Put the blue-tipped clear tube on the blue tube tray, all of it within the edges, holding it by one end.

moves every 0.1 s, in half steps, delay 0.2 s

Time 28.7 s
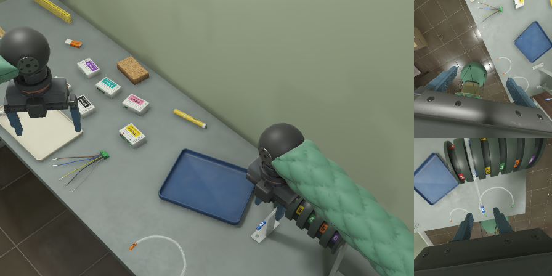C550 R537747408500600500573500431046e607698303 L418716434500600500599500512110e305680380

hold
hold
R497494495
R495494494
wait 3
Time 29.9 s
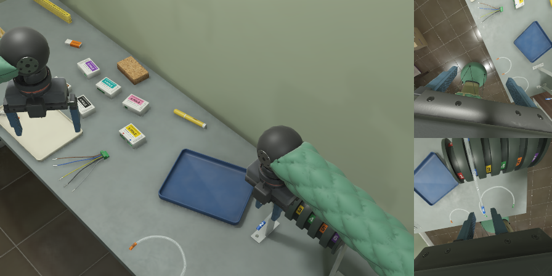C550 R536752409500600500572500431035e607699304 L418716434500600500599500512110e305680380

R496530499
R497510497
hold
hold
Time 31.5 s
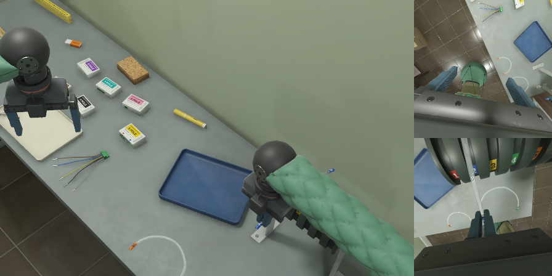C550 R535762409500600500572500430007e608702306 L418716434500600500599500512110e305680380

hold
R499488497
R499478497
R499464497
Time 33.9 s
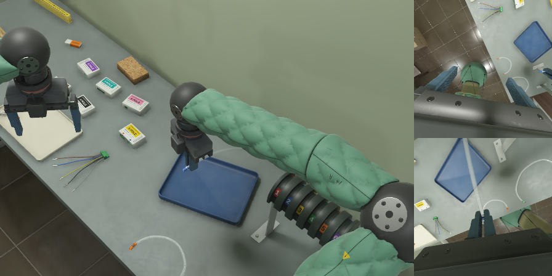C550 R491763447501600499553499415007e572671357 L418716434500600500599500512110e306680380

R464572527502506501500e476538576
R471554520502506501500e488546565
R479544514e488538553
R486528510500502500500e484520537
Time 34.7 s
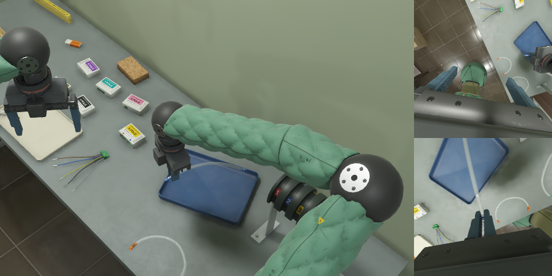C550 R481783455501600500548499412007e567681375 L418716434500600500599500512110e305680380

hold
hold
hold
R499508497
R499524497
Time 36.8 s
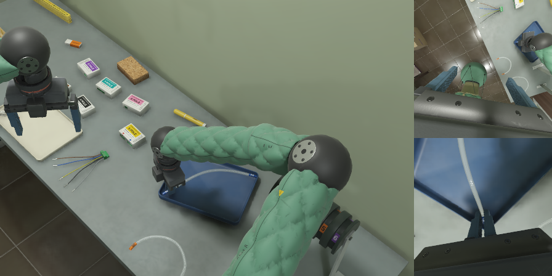C550 R476823471500600500548500412007e554696399 L418715434500600500599500512110e306680380

hold
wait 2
R499496497500500500517 L497498497
hold
hold
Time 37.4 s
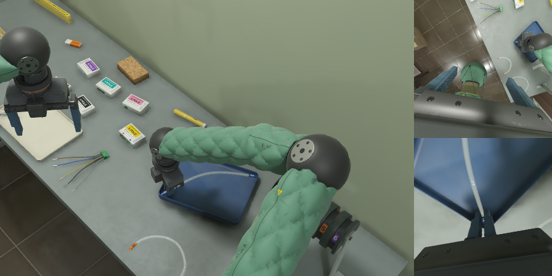C550 R476823470500600500548500412007e554696399 L418716434500600500599500512110e306680380

hold
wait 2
R498486499
R499472497
R503450497
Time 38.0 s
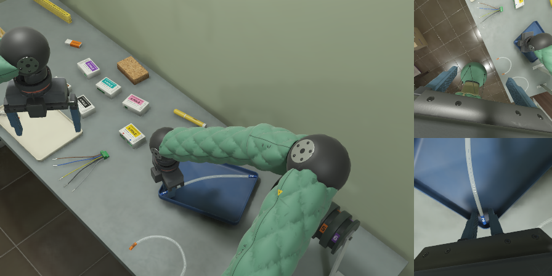C550 R476823470500600500548500412024e554696398 L418716434500600500599500512110e306680380

R506432494
R513418492
R523410488
R528410486
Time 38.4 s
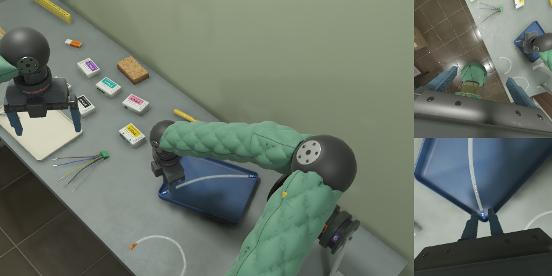C550 R478810470500600501548501412024e557691392 L418716434500600500599500512110e306680380

R528406484
R526410485
R523414486
R520434490
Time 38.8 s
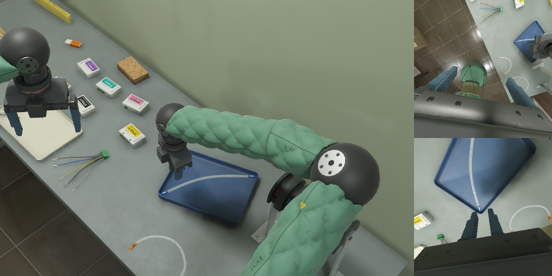C550 R483793467500600501548501412024e564685382 L418716434500600500599500512110e306680380

R513456492e508500494
R504478495e500506506
hold
hold
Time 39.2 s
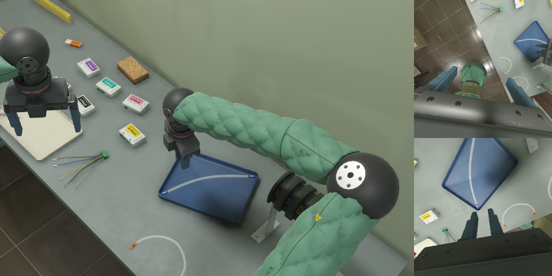C550 R487781466500600500548501412024e568683377 L418715434500600500599500512110e305680380

R499496497500502500500
hold
hold
hold
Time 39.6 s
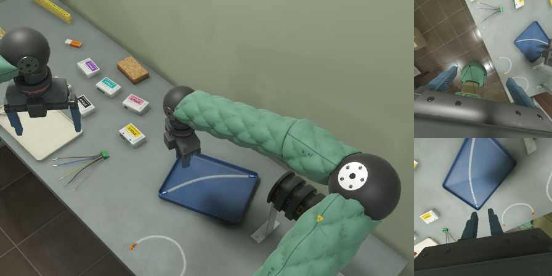C550 R487781466500600500547500412024e568683376 L418716434500600500599500512110e306680380

hold
hold
hold
hold
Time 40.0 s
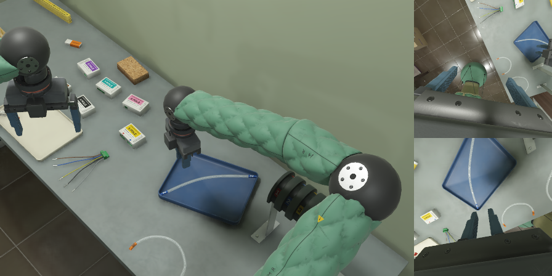C550 R487781466500600500547500412024e568683376 L418716434500600500599500512110e306680380

hold
hold
hold
hold
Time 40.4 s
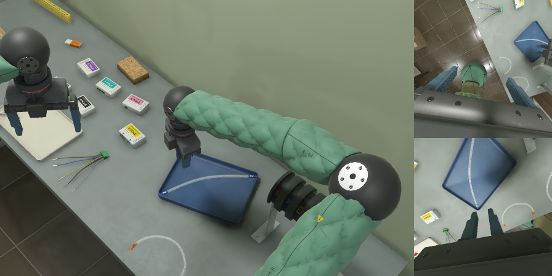C550 R487781466500600500547500412024e568683376 L418716434500600500599500512110e306680380

done
